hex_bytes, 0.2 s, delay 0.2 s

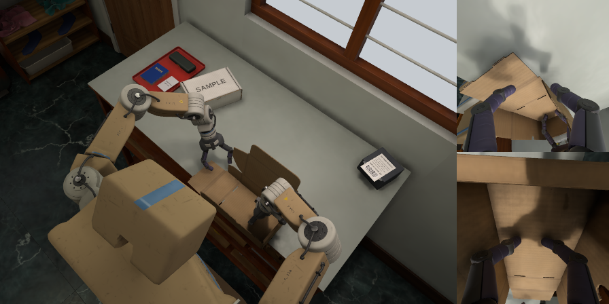R 137 1210 466, -13 98 14, -67 2 -74, 33, tips 0 -28 145, 0 22 144. L -3 1182 663, 28 90 -32, 94 -19 30, 60, tips 0 38 146, 0 -38 147. Base. Camera 1227, 2 85 52, 100 -2 0

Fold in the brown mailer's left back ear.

7EF7EF7D281E7FC7FA8E08007F27FD800828806800800800800800800875800800800800800800800800800
